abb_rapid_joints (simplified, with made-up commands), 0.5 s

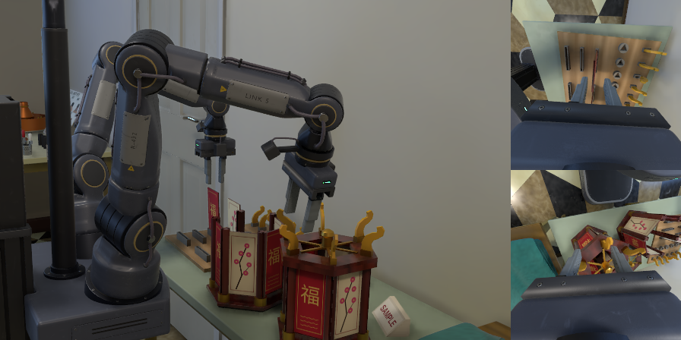R joints -18 -1 -51 93 -3 86 -32, 321 -407 293, 1 29 -96, 1 96 29, 56. L joints 19 24 19 91 -30 68 -80, 476 295 193, 0 0 -100, 100 -1 0, 30. Torso joints 448. Base. Camera -312 -1381 642, 47 85 -22, 88 -48 2
T_ROB_R: MoveAbsJ [-17.9,-0.8,-50.6,92.8,-2.8,85.7,-31.9], v10, fine, tool0;
T_ROB_R: g_MoveTo 56.2;
T_ROB_L: MoveAbsJ [19.0,24.2,19.3,91.3,-29.9,68.4,-80.0], v10, fine, tool0;
T_ROB_L: g_MoveTo 30.2;
Set_torso [447.8];
Set_base [0.0,0.0,0.0];

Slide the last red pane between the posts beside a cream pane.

T_ROB_L: MoveAbsJ [19.3,25.2,18.8,92.9,-30.7,65.4,-79.4], v20, fine, tool0;
Set_base [0.0,-0.1,0.0];
